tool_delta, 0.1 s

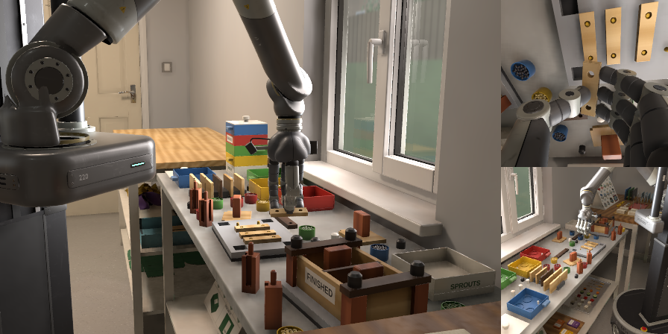R 92 305 1148, 1 100 -7, -8 7 99, 8, tips 0 -4 171, 30 28 178, 0 28 178, -30 28 177. Base. Camera 1176, 0 18 98, 100 0 0

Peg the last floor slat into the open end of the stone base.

R526538500503500494492t500509495i500494498m500496499r500497499 B500500500
